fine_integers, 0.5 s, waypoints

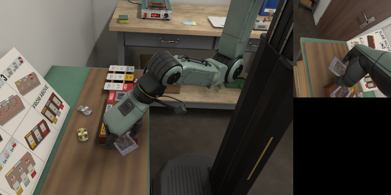R 422 262 98, 10 -25 -96, 78 62 -8, 33, tips 20 20 149, 19 92 150, 8 52 84, -13 50 75. Base. Camera 357 719 613, 0 -80 -61, -100 -4 5
42188,26248,9803,12547,26518,-2727,3297,1959,1997,14868,1948,9178,14978,801,5229,8351,-1338,4973,7476,0,0,0

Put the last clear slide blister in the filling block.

42644,17375,11579,6665,29408,-3516,2930,1960,2244,14851,1969,8939,14961,800,5229,8341,-1336,4925,7508,-1,0,0
